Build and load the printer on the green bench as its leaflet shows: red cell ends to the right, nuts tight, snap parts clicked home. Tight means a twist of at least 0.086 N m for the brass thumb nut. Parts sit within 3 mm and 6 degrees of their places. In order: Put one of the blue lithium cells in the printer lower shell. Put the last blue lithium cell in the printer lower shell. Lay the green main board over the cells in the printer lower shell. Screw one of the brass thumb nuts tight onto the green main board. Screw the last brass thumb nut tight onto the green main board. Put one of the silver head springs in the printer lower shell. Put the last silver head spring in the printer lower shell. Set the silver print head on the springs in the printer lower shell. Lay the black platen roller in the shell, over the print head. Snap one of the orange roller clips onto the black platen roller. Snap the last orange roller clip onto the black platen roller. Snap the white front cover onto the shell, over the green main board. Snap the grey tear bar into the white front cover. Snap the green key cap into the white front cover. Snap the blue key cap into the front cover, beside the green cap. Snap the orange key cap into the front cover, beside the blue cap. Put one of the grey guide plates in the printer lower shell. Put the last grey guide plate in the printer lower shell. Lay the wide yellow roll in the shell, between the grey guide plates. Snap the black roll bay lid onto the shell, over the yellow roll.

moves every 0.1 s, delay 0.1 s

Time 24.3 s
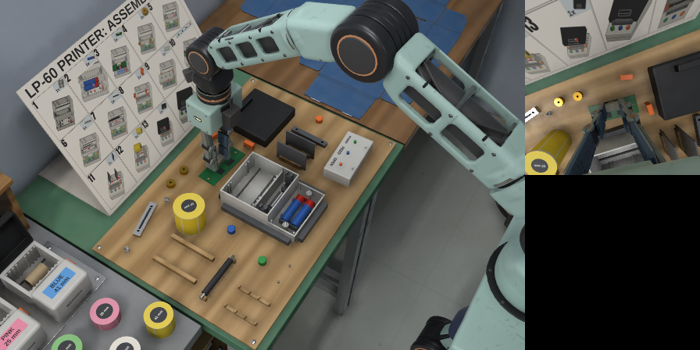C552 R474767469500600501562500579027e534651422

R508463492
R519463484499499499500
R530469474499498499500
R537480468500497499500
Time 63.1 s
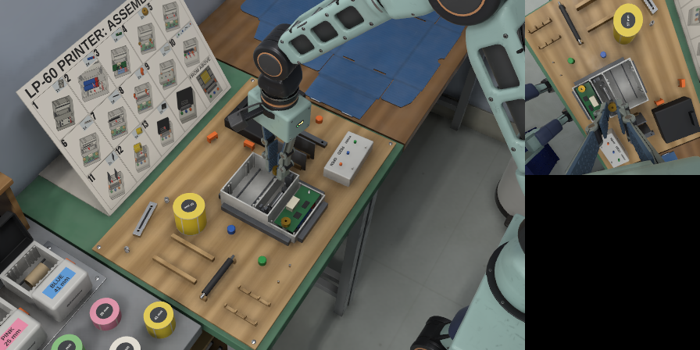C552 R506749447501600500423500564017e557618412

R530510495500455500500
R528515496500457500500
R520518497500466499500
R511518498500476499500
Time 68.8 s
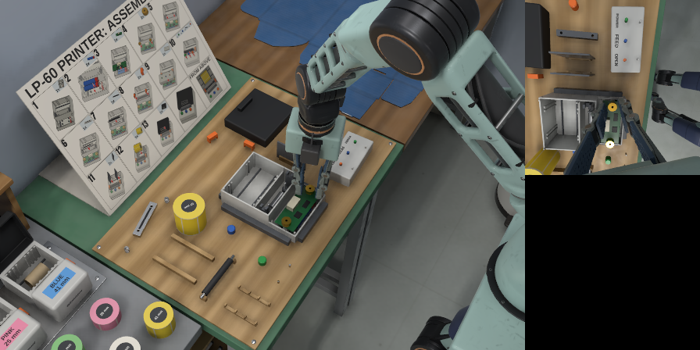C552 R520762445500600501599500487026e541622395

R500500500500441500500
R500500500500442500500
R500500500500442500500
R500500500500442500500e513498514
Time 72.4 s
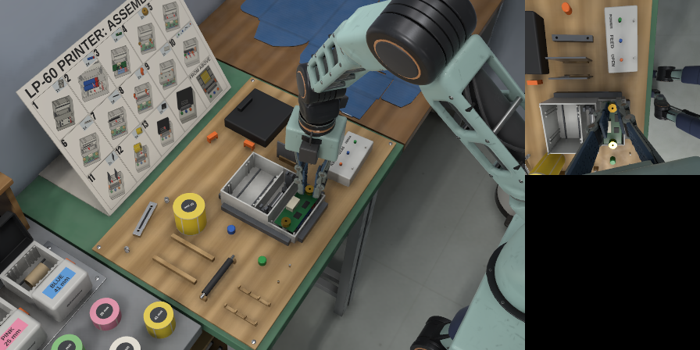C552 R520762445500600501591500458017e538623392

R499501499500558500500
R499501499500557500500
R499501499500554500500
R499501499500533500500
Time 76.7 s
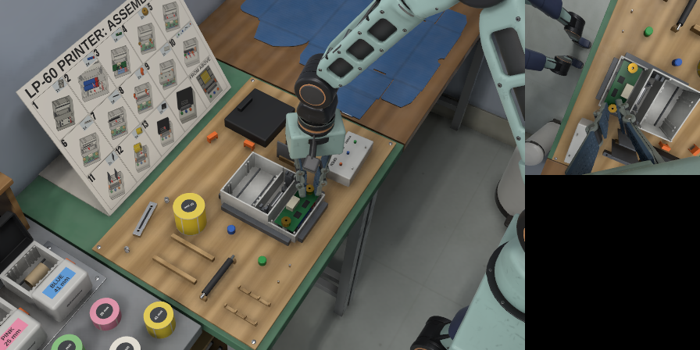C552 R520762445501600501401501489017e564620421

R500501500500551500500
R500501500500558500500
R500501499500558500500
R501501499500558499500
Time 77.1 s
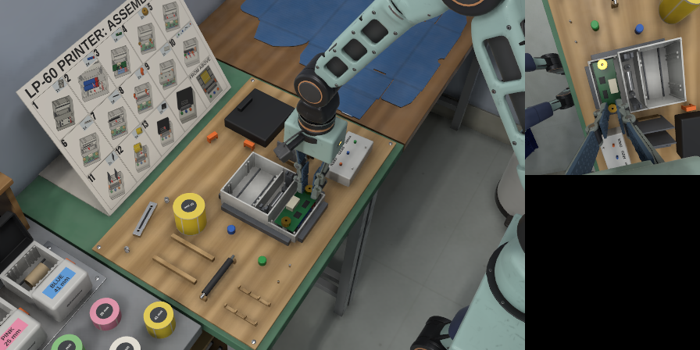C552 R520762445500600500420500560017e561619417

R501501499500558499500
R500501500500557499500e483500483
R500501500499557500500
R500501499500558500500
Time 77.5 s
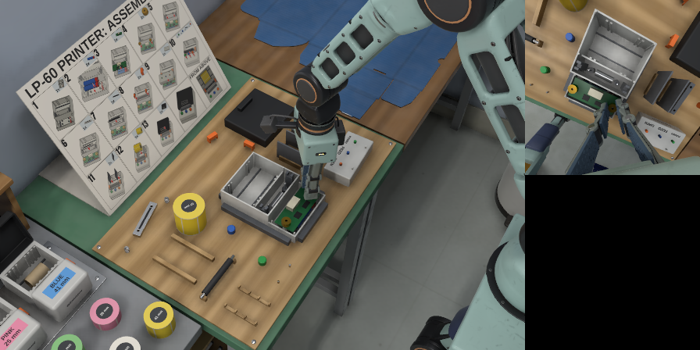C552 R520762445500600500496500600017e554619410

R500501499500558499500
R500501499499558499500
R500501499499557500500
R500501499500557500500
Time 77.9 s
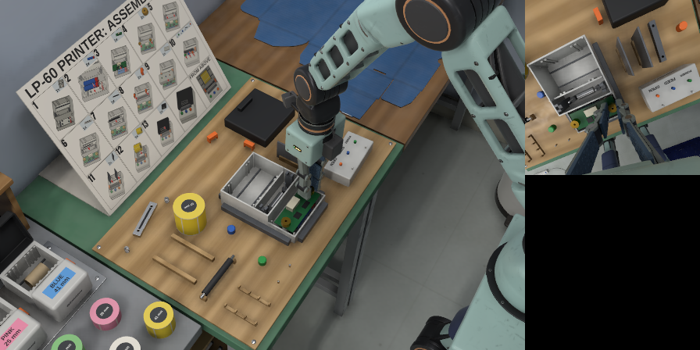C552 R520762445500600500575500566017e548620403

R500501499500557500500
R500501499500558500500e482507481
R500501499500557500500
R499501499500557499500
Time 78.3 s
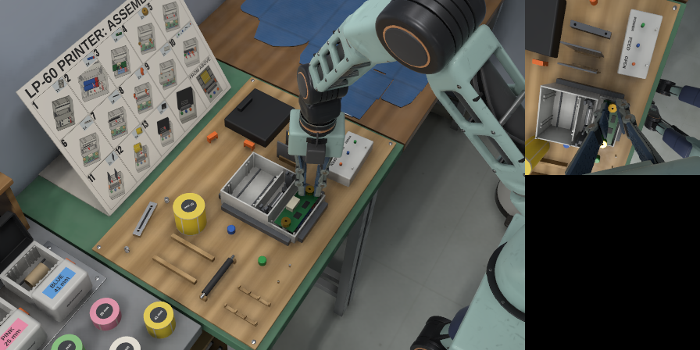C552 R520762445499600501599501483017e542622396

R499501499499558500500
R499501499499559500500
R499501499500558500500
R499501499500558499500
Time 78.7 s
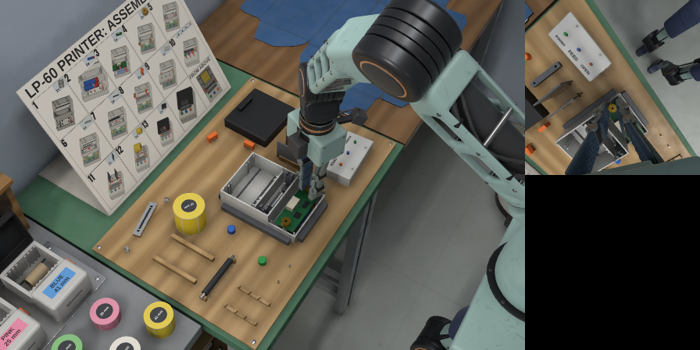C552 R520762445500600500549501413017e535626389

R499501499500548500500
R499501499500525500500
hold
hold
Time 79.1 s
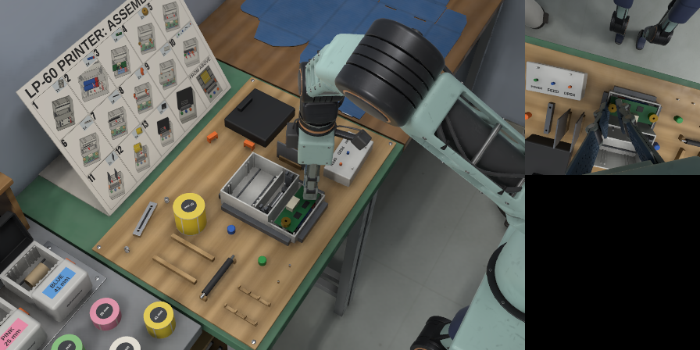C552 R520762445500600501495501400017e530629383

R499501500500499500510
R499501500500499500509
hold
hold
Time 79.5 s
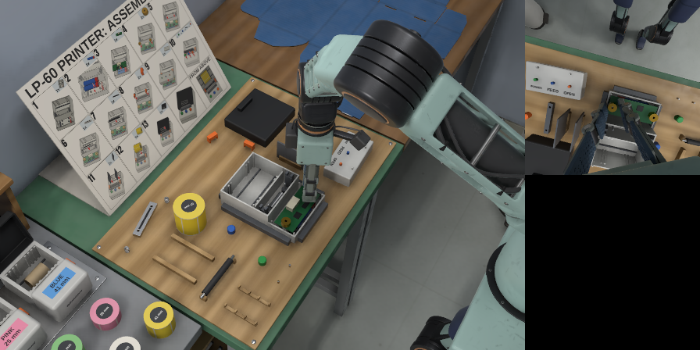C552 R519762445500600501495501400026e530630383

R500500499500498500500
R500500499500480500500
R501500500500457500500
R501500501500445500500e512491514
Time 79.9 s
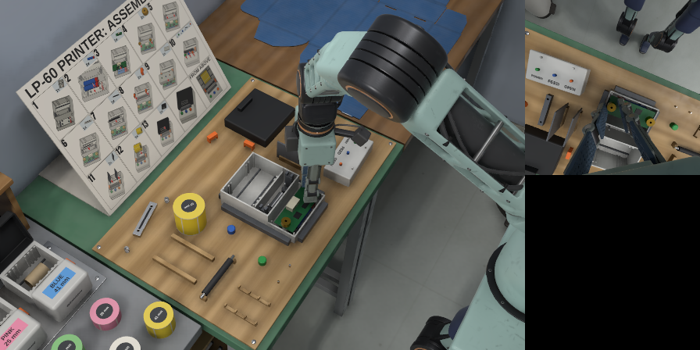C552 R519762445500600501517501401026e531629384

R500500501500442500500
R500500500500442500500
R500500501500442500500
R500500501501442500500
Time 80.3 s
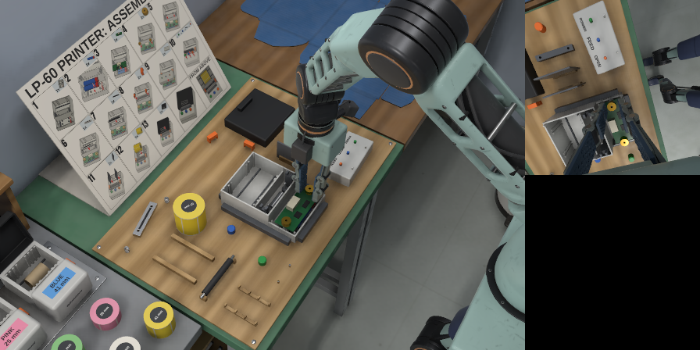C552 R519762444500600500587500451026e537624391

R501500505501443501500
R500500501500442500500
R500499500500442500500
R500500500500442500500
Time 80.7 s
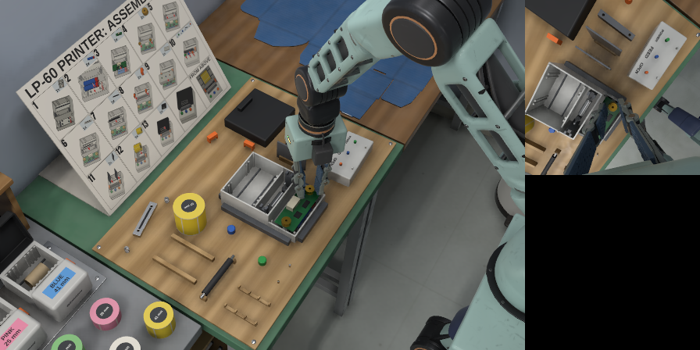C552 R519762445500600501593500536026e544621398

R500501500500442500500
R500500500500442500500
R501500500500443500500
R501500500500442500500
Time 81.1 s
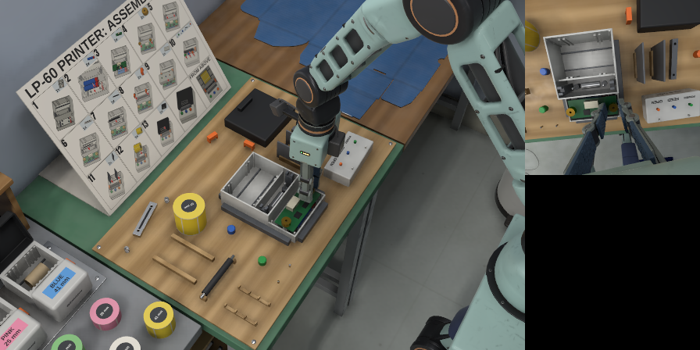C552 R520762445500600501531499595026e550619406

R500500500500441500500e512500513
R500500500500442500500
R500500500500442500500
R500500500500443500500
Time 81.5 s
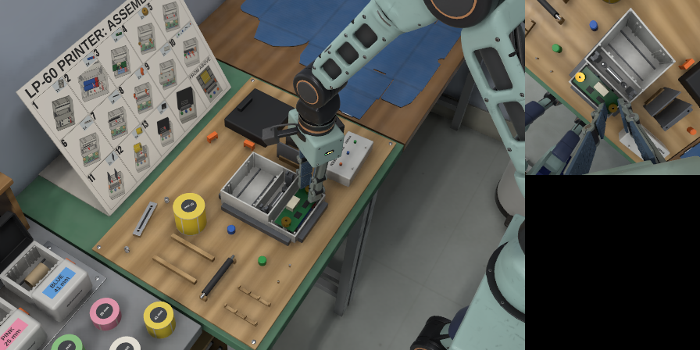C552 R520762445500600500444500583026e556619412

R500500500500443500500
R500500500500442500500
R500500500500443500483
R500500500500463500500
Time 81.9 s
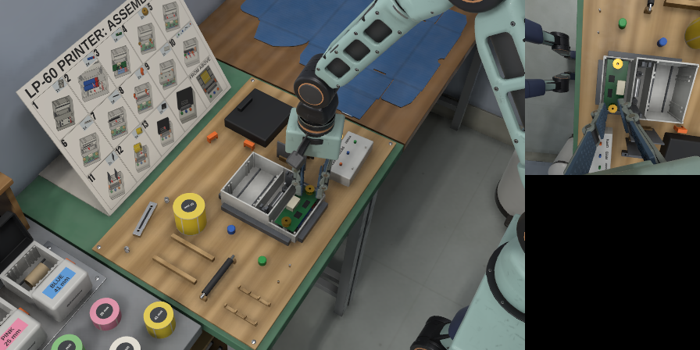C552 R520762445501600500400501510026e562620419

R500500500500486500500
hold
hold
hold
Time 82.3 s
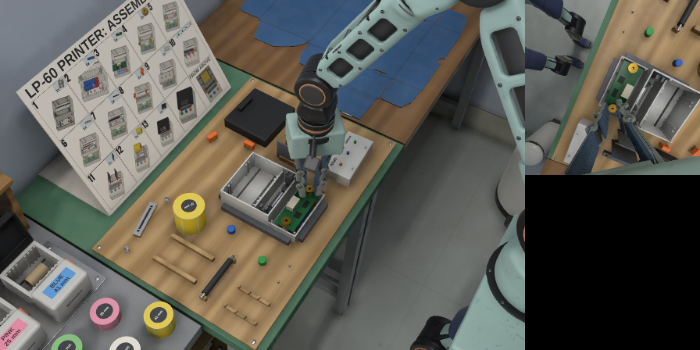C552 R520762445501600500401501486017e565620421

R500500500500502500500
R500501500500520500500
R500501500500543500500
R500501500500554500500e485497485
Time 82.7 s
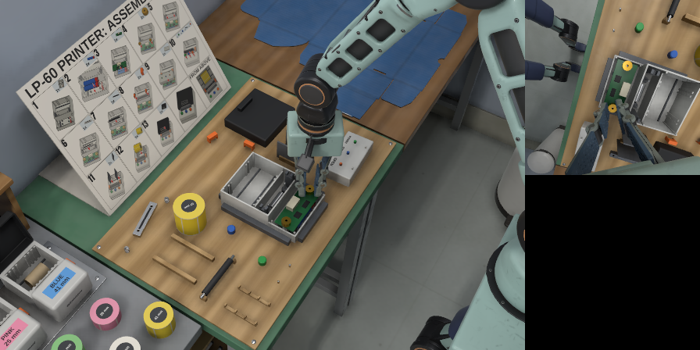C552 R520762445501600500400501508017e564620420

R500501500500557500500
R500501500500557500500
R501501499500556500500
R501501499500556500500
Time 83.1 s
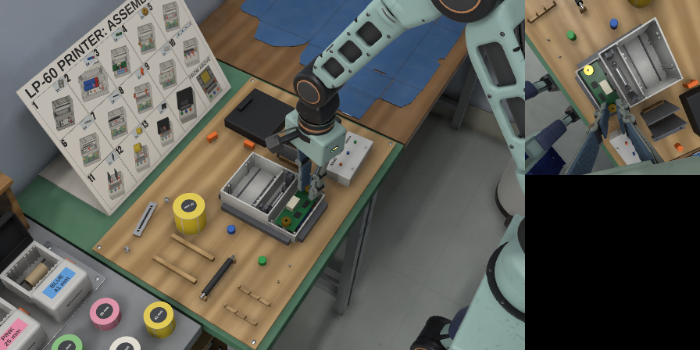C552 R520762445500600500442500581017e558619414

R500501500500556499500
R500501499499557499500
R500501499499557500500
R501501499500556500500
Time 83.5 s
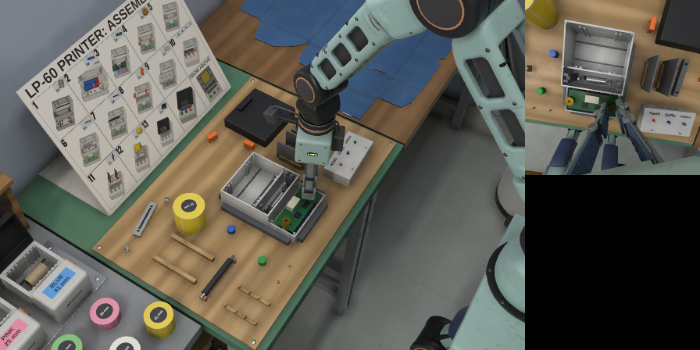C552 R520762445500600500525500597017e552619408

R500501499500556500500e483503483
R500501499499557500500
R500501499499556499500
R500501499499556499500
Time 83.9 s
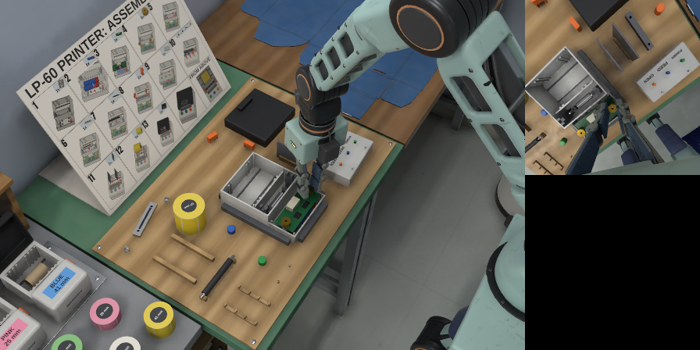C552 R520762445499600501590500544017e546620401

R500501498500557500500
R500501498500556500500
R499501499500555500500
R499501499500537500500
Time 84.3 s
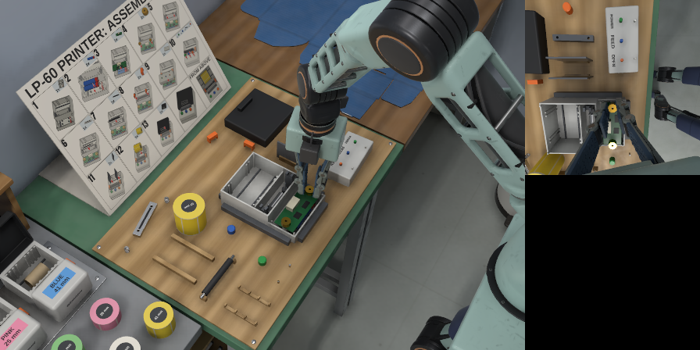C552 R520762445500600501592501460017e540623394

R499501499500515500500
hold
hold
R499501499499508500500
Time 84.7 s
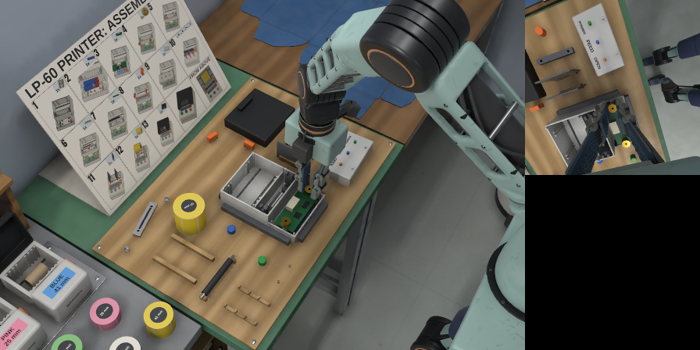C552 R520762445500600501579501439017e537624391

R499501499499517500500
R499501499500521500500
R499501499500521500500e492506491
R499501499500521500500
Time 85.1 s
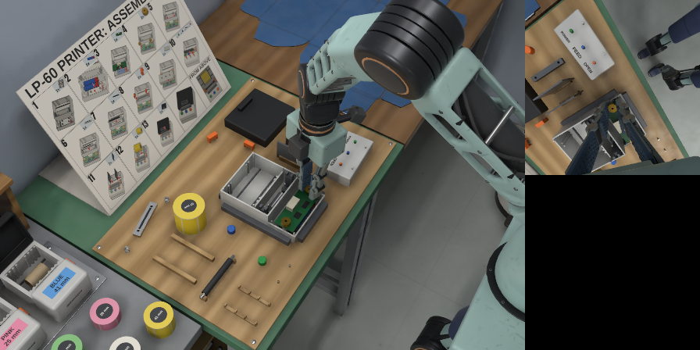C552 R520762445500600501561501421017e536625389

R499501499500521500500
R499501499500521500500
R499501499499521500500
R499501500499522500500
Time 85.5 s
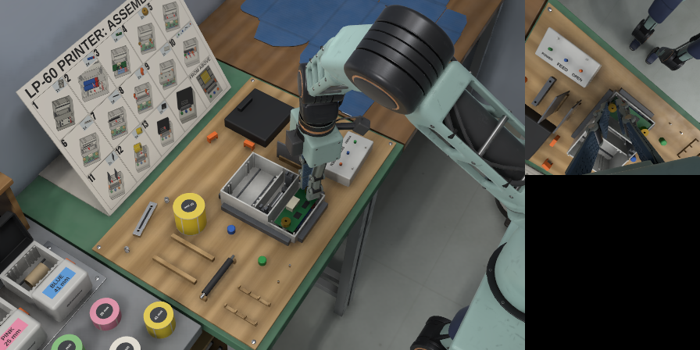C552 R520762445500600501533501405017e533627386

R499501500500521500500
R500501500500515500500
R500501500500510500500
R500501500500508500500
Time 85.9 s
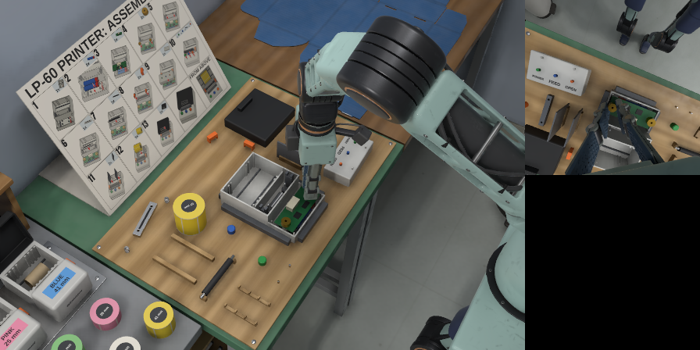C552 R519762445500600501506501400017e531629384

R500501500500507500500
R500501500500507500500
R500501500500507500500
R500501500500508500500
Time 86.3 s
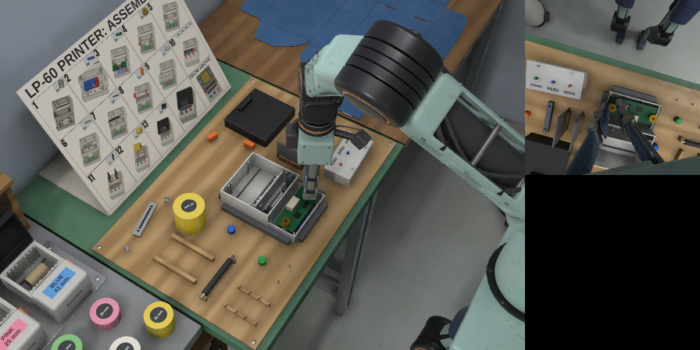C552 R519762445500600501496501400017e530630383

R500500500500498500500
hold
hold
hold
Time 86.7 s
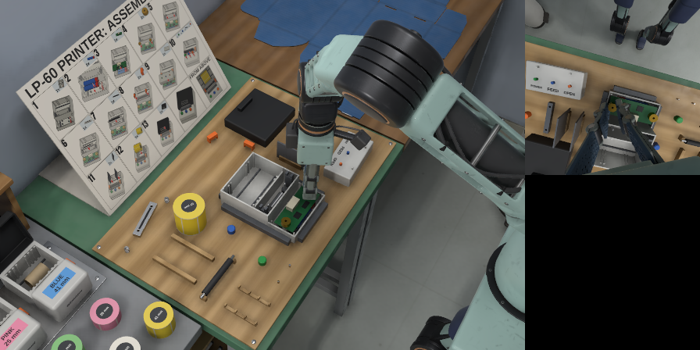C552 R519762445500600501496501400017e530630383

hold
R500500500500500500510
R500500500500500500509
hold
hold
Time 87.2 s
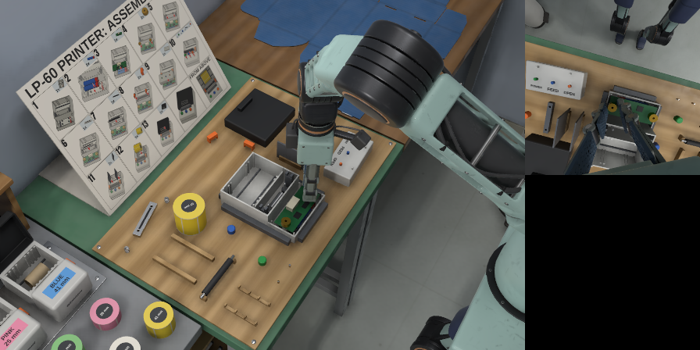C552 R519762445500600501496501400026e530630383

hold
hold
R500492500
R499482500
R495470500500499500500
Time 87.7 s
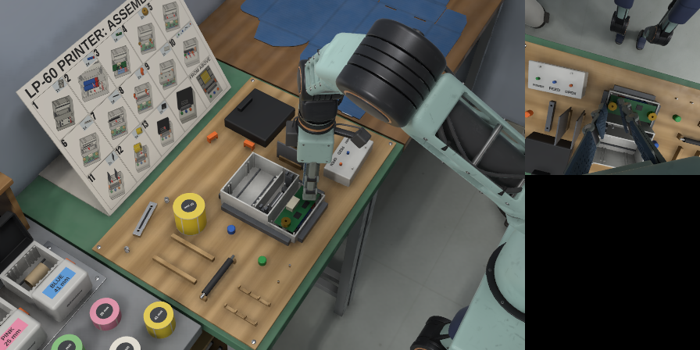C552 R519759445500600501496501400026e531629382

R487464500500498500500
R472469500500493500500
R457479501500488499500
R448489501500484499500
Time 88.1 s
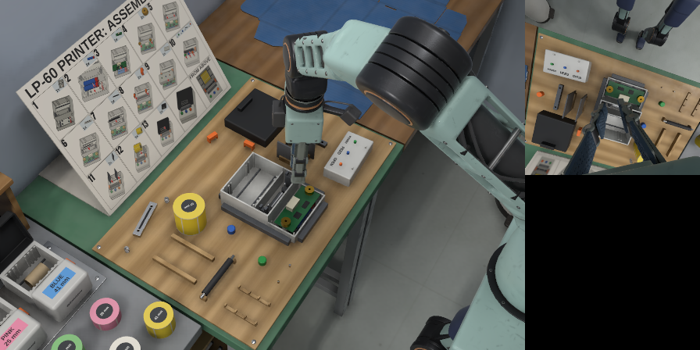C552 R511746445499600501504501400026e535624377

R446496501499482500497
R446499501499481501500
R446501501500480501500
R446503500500479501500e483525508
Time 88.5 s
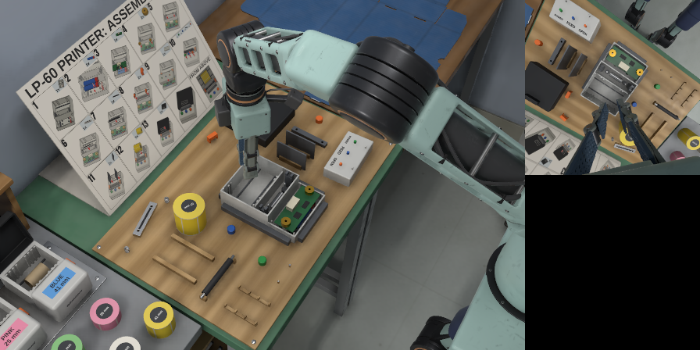C552 R487744445501600501531500405023e528631378

R446505501500479501500
R446509501500480501500
R449515501500481502500
R455525501500482502500
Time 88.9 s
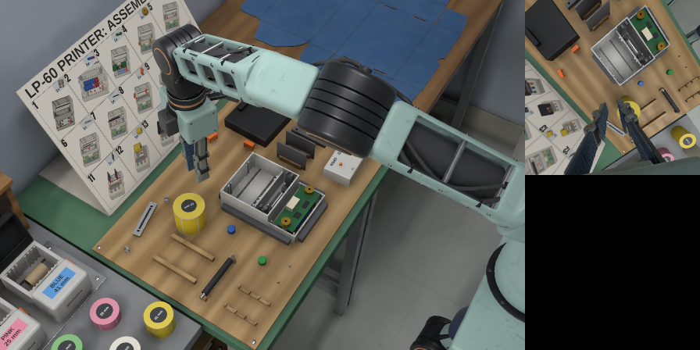C552 R463747444502600501559500419023e520644383

R463533501500485501500
R476533501500489501500
R490527501500493502500
R497514501
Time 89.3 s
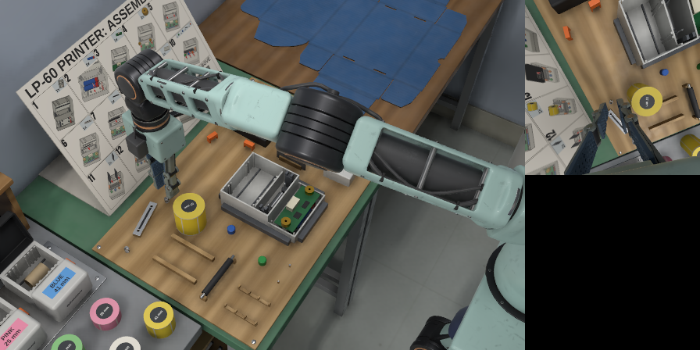C552 R450760444502600501574499433023e514662391

R499505500500499501500
hold
hold
R500502500500500501500
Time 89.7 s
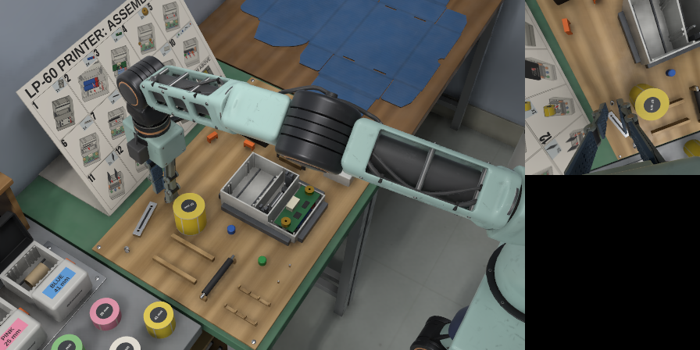C552 R449762444501600501575500434023e514664392

R499506500501500501500
R499509501
R500510501
R500508501
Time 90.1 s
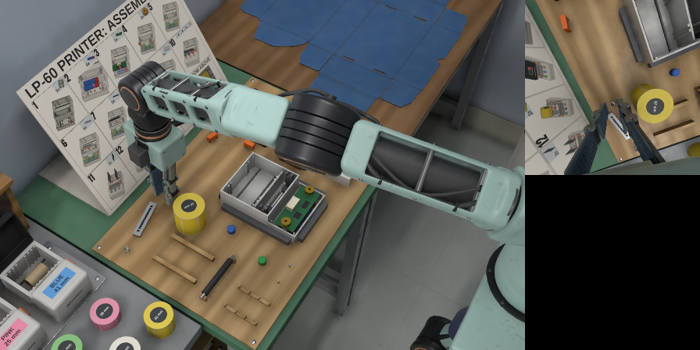C552 R449765444500600501576501434023e514664392

R500505500
hold
hold
R500500500500500500484
hold
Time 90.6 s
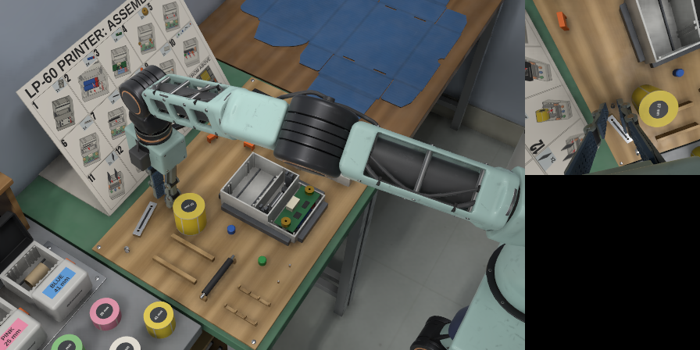C552 R449767444500600501575501434023e513666392

hold
hold
hold
hold
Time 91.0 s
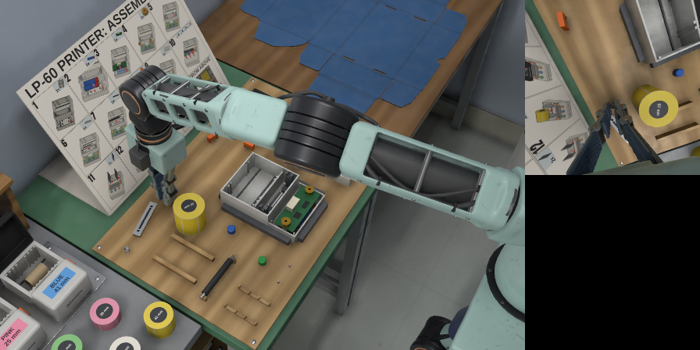C552 R449767444500600501575501434009e513666392

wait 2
R500490500
R502480499
R511470498499500500500
R522465496499499499500
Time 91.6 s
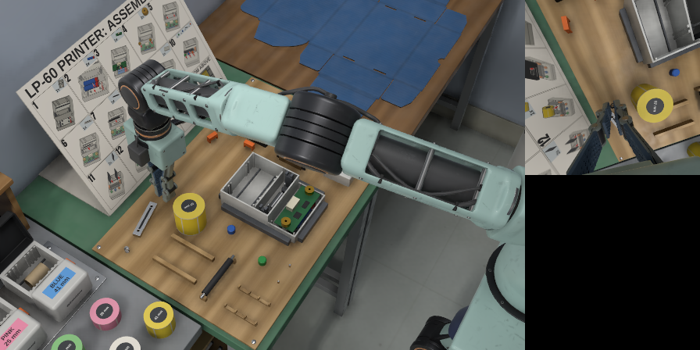C552 R449763444500600501575501434009e514663391

R538470493498497497500e512461485
R552481490496496495500e514462485
R559492490495495494500e515467489
R560498489495494494500
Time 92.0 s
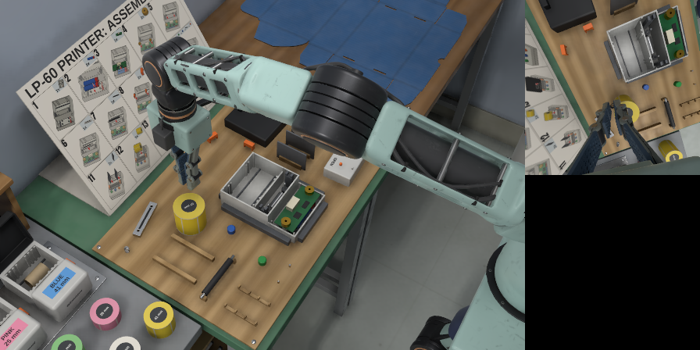C552 R465751442503600498578497437009e520646385

R559501489496495494500
R556503489496495494500
R544510492497496494500
R527515496498498496500
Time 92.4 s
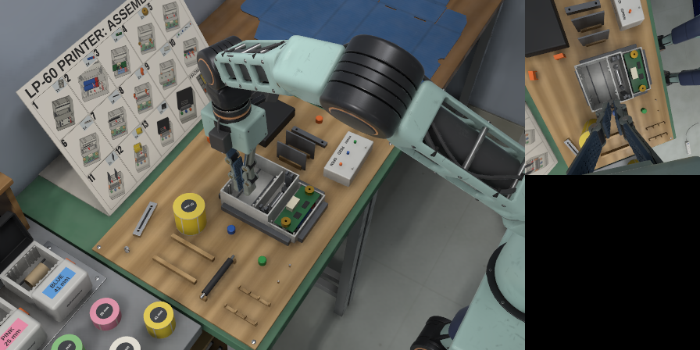C552 R491750438510599493582487444009e527633383

R512511498
hold
R500500499
hold
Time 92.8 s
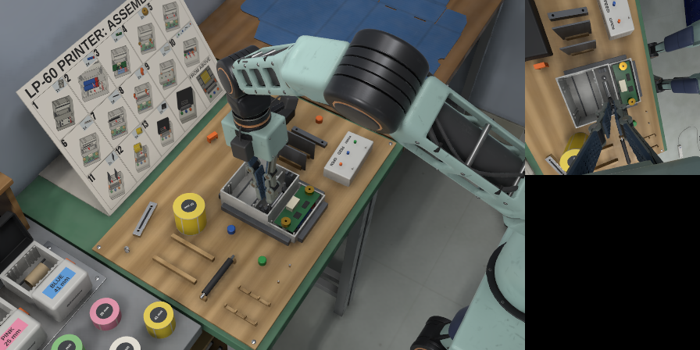C552 R498754437514599491582484446009e527633384

R500501500
R500504501500499499500
R500507501
R500507500
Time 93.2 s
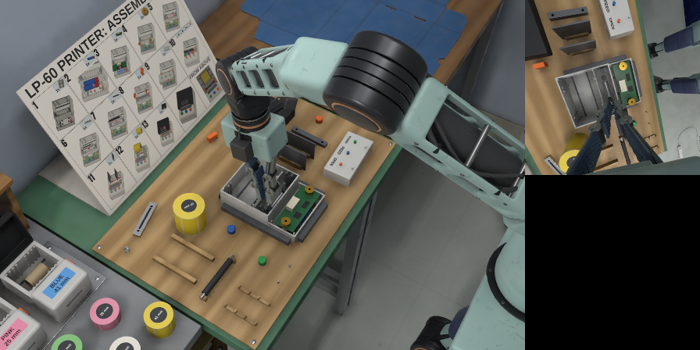C552 R498755437515599491582483446009e527634384

R500506500
R500505500
R500504500
hold
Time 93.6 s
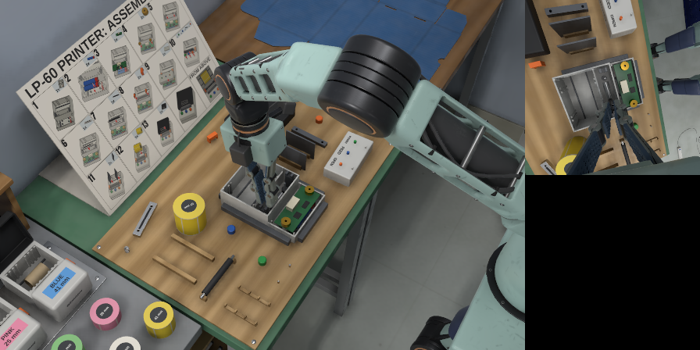C552 R498758437515598491583483446009e526636384

hold
hold
R500500500500500500506
hold
hold
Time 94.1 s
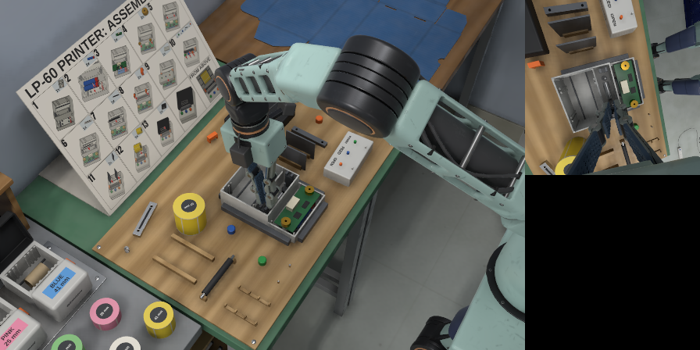C552 R498758437515598491583483446010e526636384

hold
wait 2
R500491500
R498482500
R488477497500500501500
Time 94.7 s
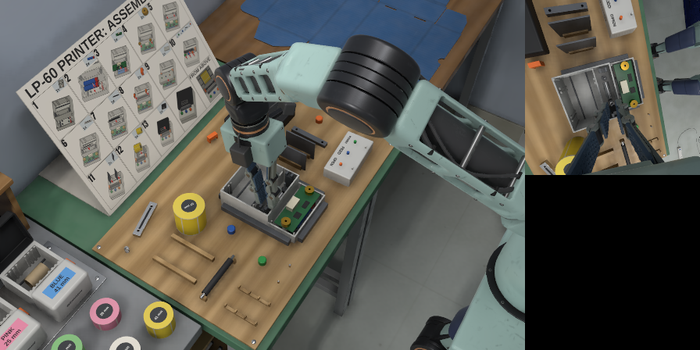C552 R498757437515598491583483446015e526635384

R476479493501500501500
R461487488501499502500
R451496485501499503504
R447501484502499503500
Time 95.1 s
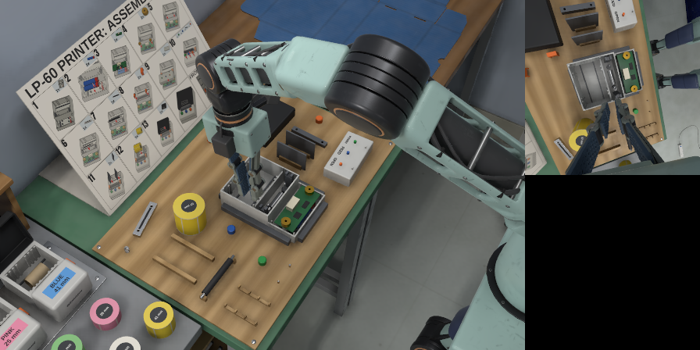C552 R488748434513599492583485447015e527633381

R445501484503499503506
R445501484503499504500e485524491
R446502483502499505500
R447505484502499505500
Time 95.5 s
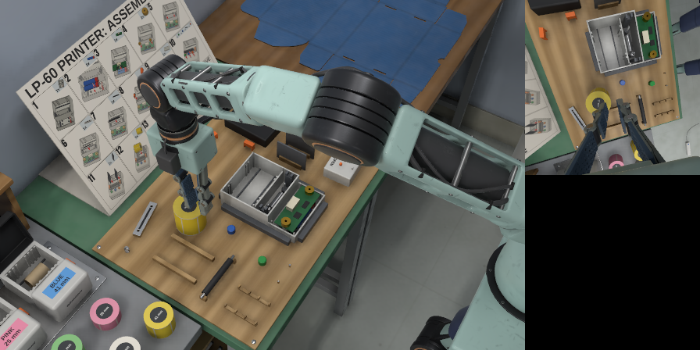C552 R464749426509600496585491448022e520643377

R447508485502499504500
R450516486502499504500
R455524488502500504500
R470527492501500504500
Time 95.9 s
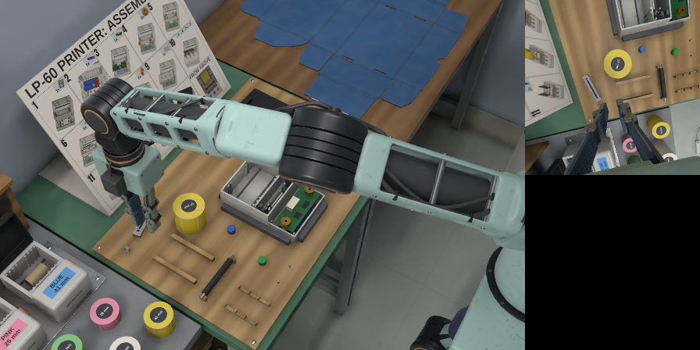C552 R441752418504600500586497449022e513658378

R485525496
R494514500
hold
hold
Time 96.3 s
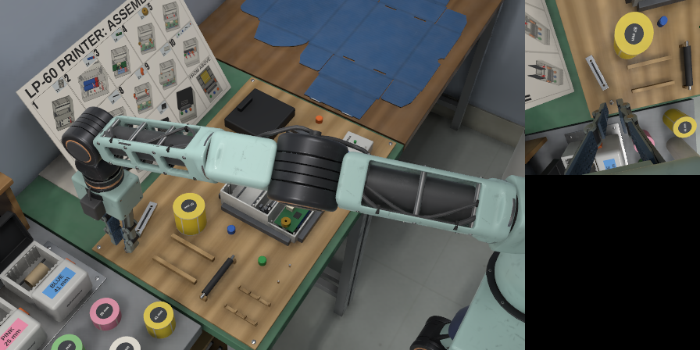C552 R433762416501600500586499449022e510670381

hold
R500504500
R500508500501500500500
R500510500
